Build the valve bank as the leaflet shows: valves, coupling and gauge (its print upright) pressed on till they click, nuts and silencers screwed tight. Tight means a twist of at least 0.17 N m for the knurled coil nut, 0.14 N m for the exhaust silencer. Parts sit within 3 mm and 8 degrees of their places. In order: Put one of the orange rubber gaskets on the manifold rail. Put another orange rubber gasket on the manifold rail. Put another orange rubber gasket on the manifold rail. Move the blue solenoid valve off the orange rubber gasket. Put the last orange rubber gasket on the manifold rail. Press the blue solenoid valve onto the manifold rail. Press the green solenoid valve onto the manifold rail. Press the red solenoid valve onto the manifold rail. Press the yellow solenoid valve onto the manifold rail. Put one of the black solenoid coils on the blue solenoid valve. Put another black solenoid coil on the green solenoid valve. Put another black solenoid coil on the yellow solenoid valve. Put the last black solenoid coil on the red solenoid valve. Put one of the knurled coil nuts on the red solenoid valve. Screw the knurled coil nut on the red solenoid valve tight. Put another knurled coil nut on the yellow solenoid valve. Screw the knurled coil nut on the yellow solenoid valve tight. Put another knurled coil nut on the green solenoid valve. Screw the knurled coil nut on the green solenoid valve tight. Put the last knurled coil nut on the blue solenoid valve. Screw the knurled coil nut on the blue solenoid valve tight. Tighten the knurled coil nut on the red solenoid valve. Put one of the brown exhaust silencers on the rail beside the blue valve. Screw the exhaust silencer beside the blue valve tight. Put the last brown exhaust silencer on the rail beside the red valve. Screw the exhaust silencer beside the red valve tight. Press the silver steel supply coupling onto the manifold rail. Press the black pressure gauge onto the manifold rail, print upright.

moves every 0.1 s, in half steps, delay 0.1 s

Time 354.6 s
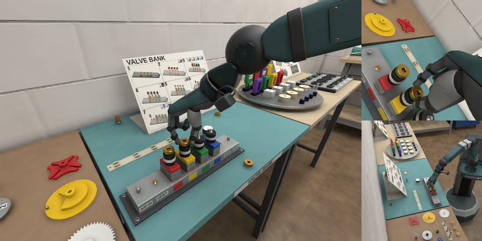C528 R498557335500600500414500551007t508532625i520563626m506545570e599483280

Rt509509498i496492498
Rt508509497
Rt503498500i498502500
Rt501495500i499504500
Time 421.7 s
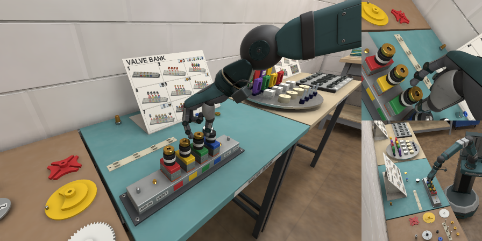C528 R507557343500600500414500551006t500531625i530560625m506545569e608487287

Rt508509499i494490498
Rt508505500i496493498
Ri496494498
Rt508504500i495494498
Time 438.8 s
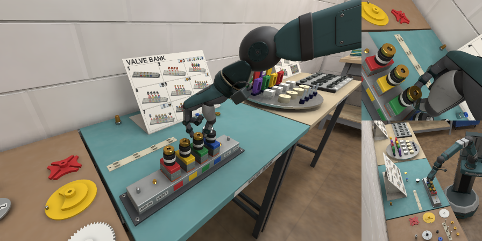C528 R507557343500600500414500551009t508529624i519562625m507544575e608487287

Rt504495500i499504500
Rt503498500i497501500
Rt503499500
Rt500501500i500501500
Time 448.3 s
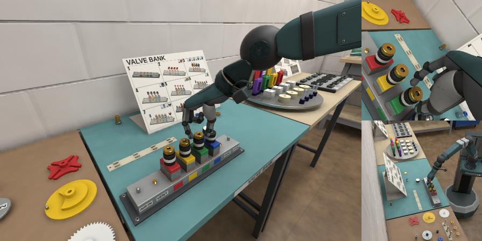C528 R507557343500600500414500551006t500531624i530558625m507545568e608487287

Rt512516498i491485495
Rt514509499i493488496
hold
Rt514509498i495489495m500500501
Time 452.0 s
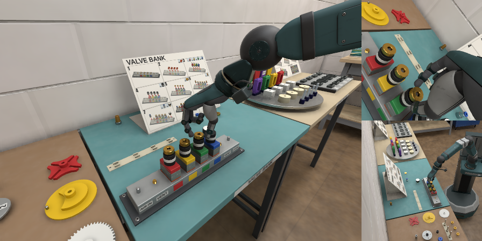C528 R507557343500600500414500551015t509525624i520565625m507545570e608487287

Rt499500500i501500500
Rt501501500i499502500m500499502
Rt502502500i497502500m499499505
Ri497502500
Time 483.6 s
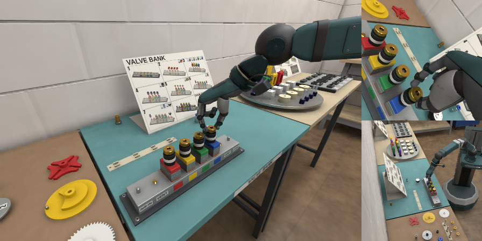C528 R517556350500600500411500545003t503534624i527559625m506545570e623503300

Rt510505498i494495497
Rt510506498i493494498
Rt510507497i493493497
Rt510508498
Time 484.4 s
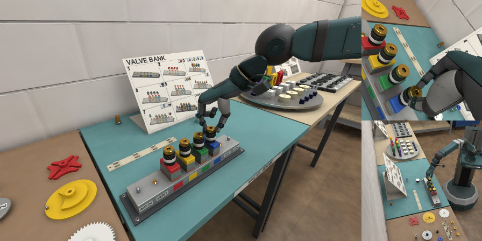C528 R517557350500600500411500545011t516529624i515565625m506545570e623503300

Rt497497500i503504500
Rt490500500i509500500
Rt485505500i514495500
Rt486508500i513493500
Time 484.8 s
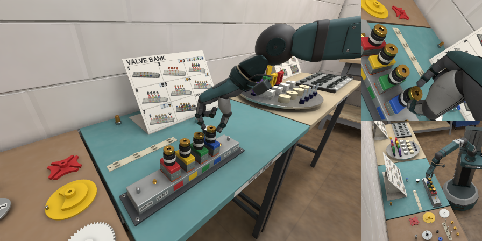C528 R517556350500600500411500545016t513525624i519568625m506545570e623503300

Rt493508500i506493500
Rt501509500i499492499
Rt507510499i495490498
Rt509506500i495492498
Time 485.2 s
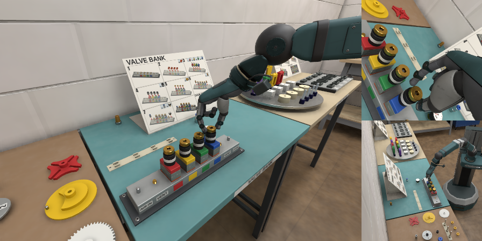C528 R517556350500600500411500545001t501536624i529558625m506545570e623503300

Ri496495498
Rt507504499i495495498
Rt509504498i495495497
Rt510504498i494495497
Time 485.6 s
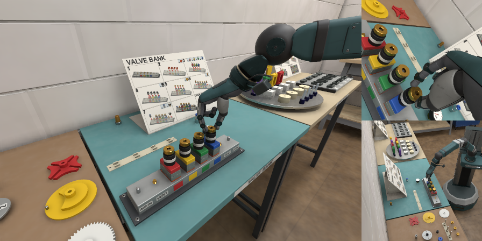C528 R517556350500600500411500545002t504535624i526559625m506545570e623503300

Rt511505498i494495497
Rt511506498i494494498
Rt510508498i494493498
Rt509509497
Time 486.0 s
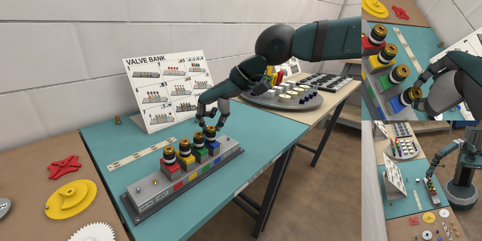C528 R517557350500600500411500545009t511530624i519563625m506545570e623503300

Rt504500500i497501500
Rt503498500i499503500
Rt502496500i499505500
Rt499497499i501504499
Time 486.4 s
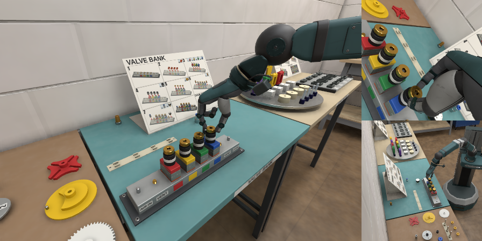C528 R517556350500600500411500545012t516528624i515566625m506545570e623503300

Rt492499500i506502500
Rt486503500i512497500
Rt485506500i514493500
Rt490508500i509492500
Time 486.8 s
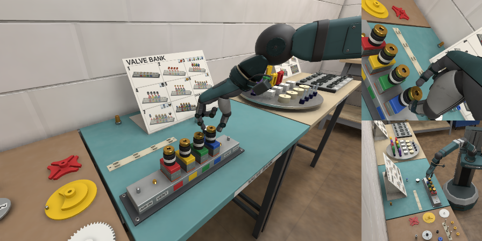C528 R517556350500600500411500545013t506527624i524567625m506545570e623503300

Rt498508499i502492499
Rt505510499i496491498
Rt508510499i495491498
Rt508505500i496494499
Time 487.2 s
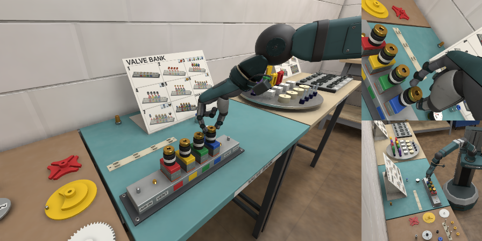C528 R517556350500600500411500545001t501535624i529558625m506545570e623503300

Rt508505499i496495498
Rt509505499i495495498
Rt509504498i494495497
Rt511505498i494495497
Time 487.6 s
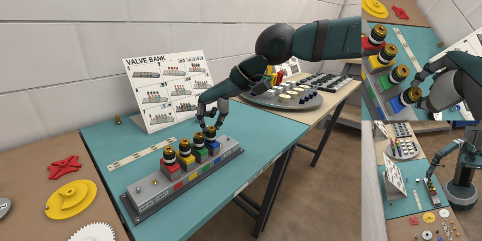C528 R517556350500600500411500545004t504534624i526560625m506545570e623503300

Rt512506498i494494497
Rt511508498i494493498
Rt510509498
Rt508509497
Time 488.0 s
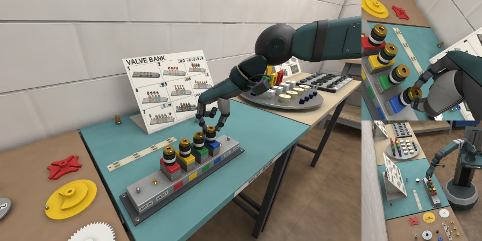C528 R517556350500600500411500545009t511530624i519563625m506545570e623503300

Rt504499500i498501500
Rt503495500i499504500
Rt501495500
Rt496497499i504503499
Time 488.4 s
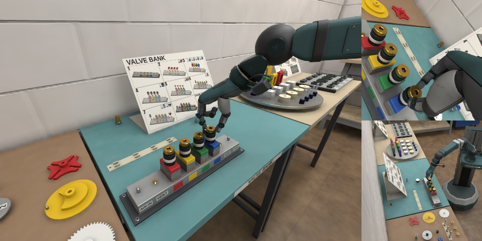C528 R517556350500600500411500545014t516527624i515566625m506545570e623503300

Rt488501499i510499499
Rt485506500i514495500
Rt487508500i512493500
Rt495508500i505493500
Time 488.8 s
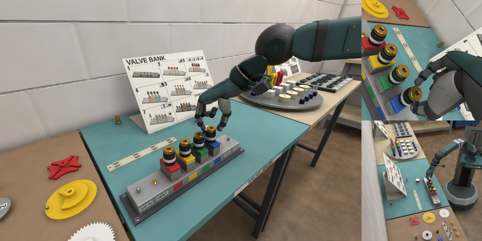C528 R517556350500600500411500545012t503528624i528565625m506545570e623503300

Rt503509499i498492498
Rt507510499i494490498
Rt508506500
R500500500t508505500i496494499
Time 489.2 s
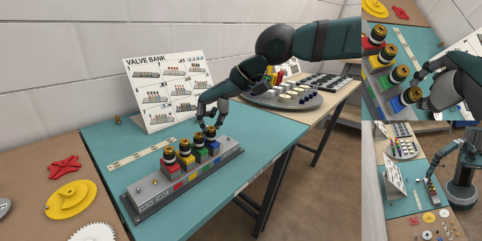C528 R517556350500600500411500545001t502536624i528558625m506545570e623503300

Rt508505499i495495498
Rt509505498i494495497
Rt510505498i494495497
Rt511506498i494494497
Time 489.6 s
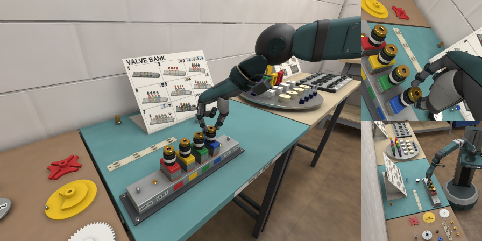C528 R517556350500600500411500545005t505533624i524561625m506545570e623503300

Rt510507498i494493498
Rt510508497i495492497
hold
Rt504499500i498501500
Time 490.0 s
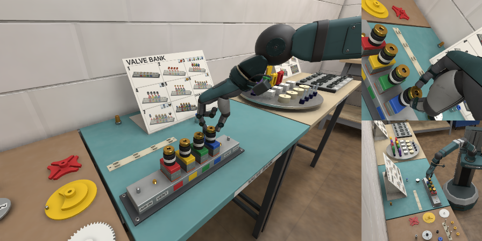C528 R517557350500600500411500545009t514530624i517563625m506545570e623503300

Rt502497500i499504500
Rt502496500i499505500
Rt498497500i501504500
Rt491499500i508501500
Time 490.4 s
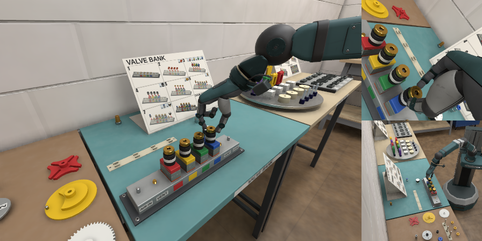C528 R517557350500600500411500545015t517527624i515567625m506545570e623503300

Rt485503500i513496500
Rt485507500i513493500
Rt492508500i508493500
Rt500509499i500492499
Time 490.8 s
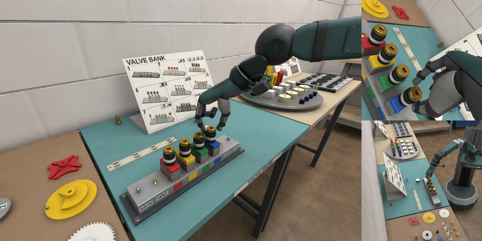C528 R517556350500600500411500545009t501530624i530563625m506545570e623503300

Rt506510499i495490498
Rt507509499i494490498
Rt507505499i496494498
Rt508504499i496495498
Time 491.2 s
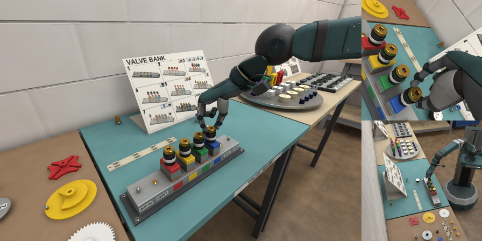C528 R517556350500600500411500545000t502536624i528558625m506545570e623503300

Rt509504499i495496497
Rt510504499i495496498
Rt510505498i494495497
Rt511506498i494494498
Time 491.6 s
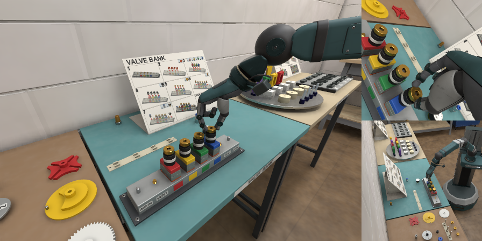C528 R517557350500600500411500545005t505533624i524560625m506545570e623503300

Rt510507498i494493498
Rt509509498
Rt508509497
Rt504498500i499502500
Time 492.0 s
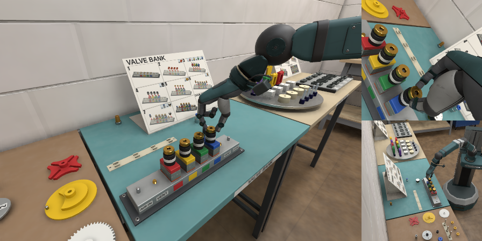C528 R517557350500600500411500545009t513530624i516563625m506545570e623503300

Rt503496500i499505500
Rt500496499
Rt494498499i505503499
R500502500t487502500i511499500
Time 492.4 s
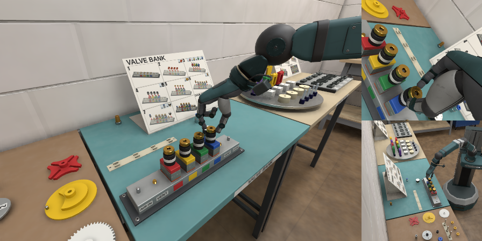C528 R517556350500600500411500545015t516526624i515568625m506545570e623503300

Rt484506500i514494500
Rt488508500i510493500
Rt496508500i503492499
Rt504509499i497491498
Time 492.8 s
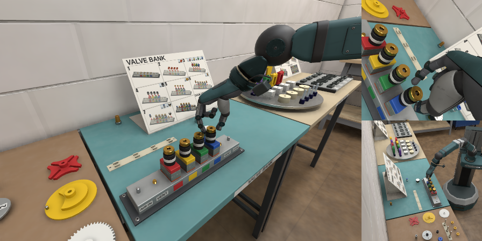C528 R517557350500600500411500545008t500531624i530563625m506545570e623503300

Rt508510499i495490498
Rt509506500i496494499
Ri496494498
Rt508505499i495495498
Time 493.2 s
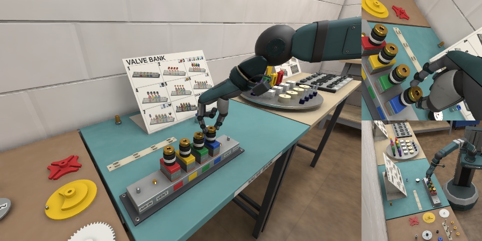C528 R517557350500600500411500545001t503535624i528558625m506545570e623503300

Rt509505498i494495497
Rt511505498i494495497
Rt511506498i494494497
Rt511507498i494494498
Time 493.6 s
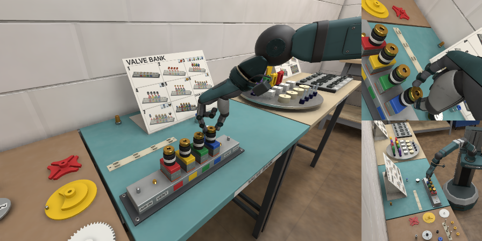C528 R517557350500600500411500545007t506532624i522562625m506545570e623503300

Rt511508497
Rt509509497i497492498
Rt505499500i498501500
Rt503496500i499504500
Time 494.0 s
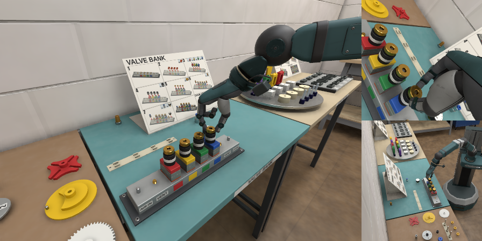C528 R517557350500600500411500545010t515530624i515564625m506545570e623503300

Rt502496500i500504500
Rt497497500i503503500
Rt490500500i509500500
Rt484505500i513496500
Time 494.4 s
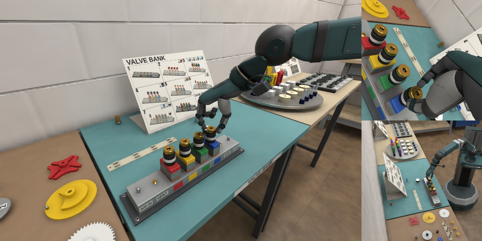C528 R517557350500600500411500545016t515526624i517568625m506545570e623503300

Rt486507500i513493500
Rt493508499i506492499
Rt502509499i499491498
Rt507510499i495490498
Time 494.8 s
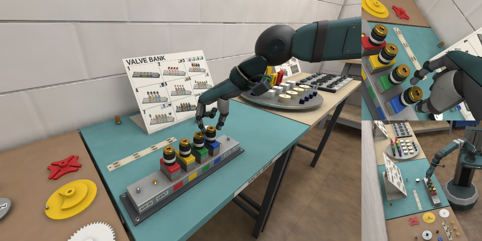C528 R517557350500600500411500545005t500533624i531560625m506545570e623503300

Rt509507500i495493498
Rt508505500
Rt508505499i495495498
Rt509505499i495495498
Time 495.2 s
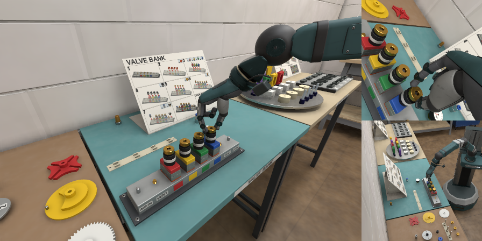C528 R517557350500600500411500545002t503535624i528558625m506545570e623503300

Rt510505498i494495497
Rt510506498i493494497
Rt510507497i493494497
Rt510508497i495493497
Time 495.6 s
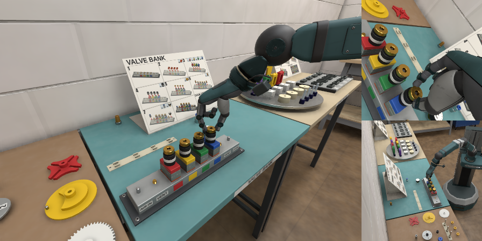C528 R517557350500600500411500545008t509531624i521562625m506545570e623503300

Ri497492498
Rt504500500i498501500
Rt502497500i498503500
Rt502495500i499505500
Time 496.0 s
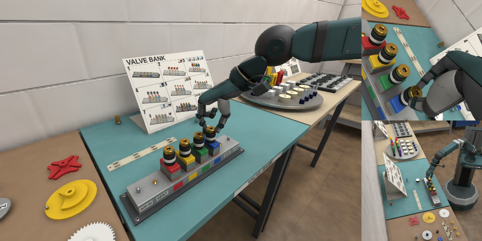C528 R517557350500600500411500545011t516529624i515565625m506545570e623503300

Rt499496500i500504500
Rt493499500i507502500
Rt486503500i512497500
Rt484507500i514493500
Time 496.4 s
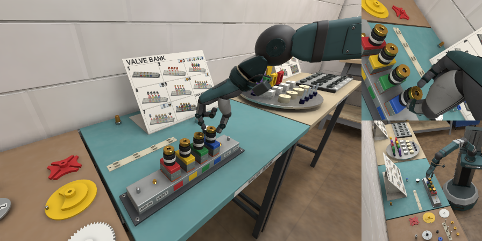C528 R517557350500600500411500545016t512526624i519568625m506545570e623503300

Rt490508500i509492500
Rt498509499i502492499
Rt505510499i496491498
Rt508509499i495491498
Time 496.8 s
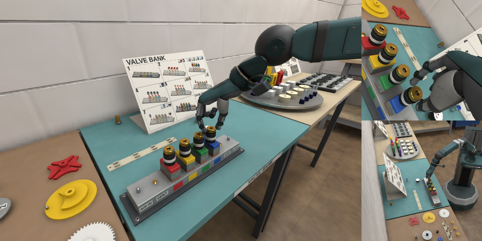C528 R517557350500600500411500545002t500535624i530559625m506545570e623503300

Rt508505500i496494499
Rt508504499i496495498
Rt508504499i495495498
Rt509504498i494495497
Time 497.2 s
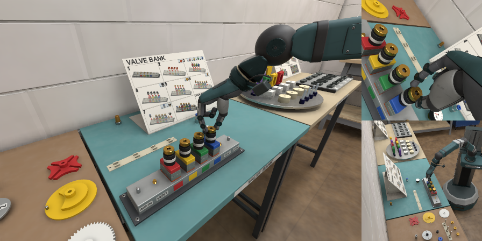C528 R517557350500600500411500545002t503535624i527559625m506545570e623503300

Rt510505498i494495497
Rt511506498i494495497
Rt511507498i494494498
Rt510508498
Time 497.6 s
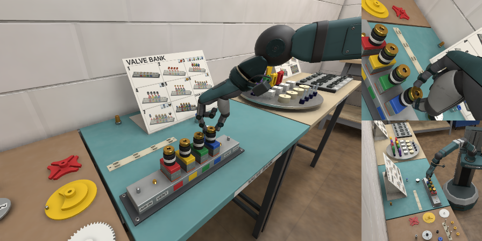C528 R517557350500600500411500545008t509531624i520563625m506545570e623503300

Rt509509497
Rt504499500i498502500
Rt503496500i499505500
Rt501496500
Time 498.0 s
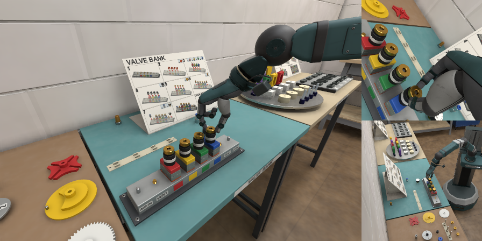C528 R517557350500600500411500545010t516529624i516564625m506545570e623503300

Rt495497500i504503500
Rt488501500i510499500
Rt484505500i514495500
Rt487507500i512493500
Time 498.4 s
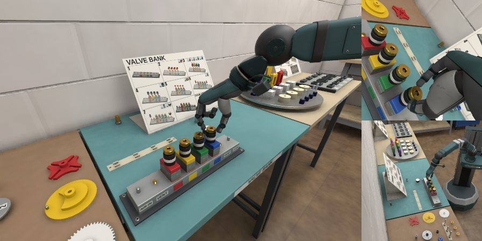C528 R517557350500600500411500545015t508526624i523568625m506545570e623503300

Rt495508499i505492499
Rt503510499i498491498
Rt507510499i494490498
Rt508506500
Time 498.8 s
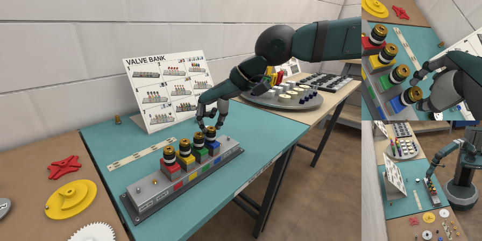C528 R517557350500600500411500545002t501535624i530559624m506545570e623503300

Rt508505499i496494498
Rt508505499i495495498
Rt509505498i495495497
Rt510505498i494495497
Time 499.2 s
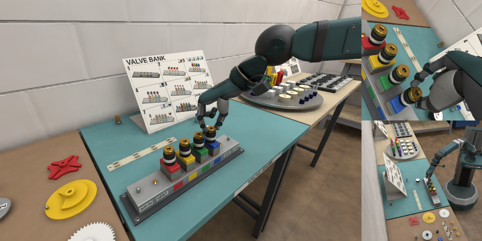C528 R517557350500600500411500545003t503534624i526559625m506545570e623503300

Rt511506498i494495497
Rt512507498i494494498
Rt511508498i494493498
Rt510509498
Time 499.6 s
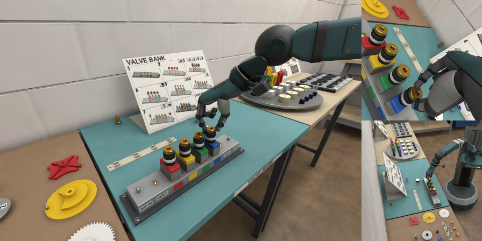C528 R517557350500600500411500545009t511530624i519563625m506545570e623503300

Rt505500500i498500500
Rt503497500i499503500
Rt502496500i499505500
Rt499497499i502503499
